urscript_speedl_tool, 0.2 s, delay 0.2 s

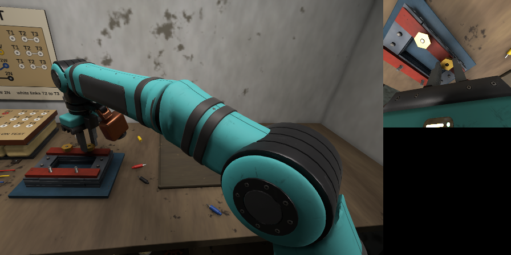R -305 384 534, 0 100 1, 44 -1 90, 27. Camera 465, 3 48 87, 100 -7 0

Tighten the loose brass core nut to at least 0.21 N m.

speedl(in_tool([-0.003, -0.002, 0.000, -0.02, -0.01, -0.02]), a=5)
rq_move(162)
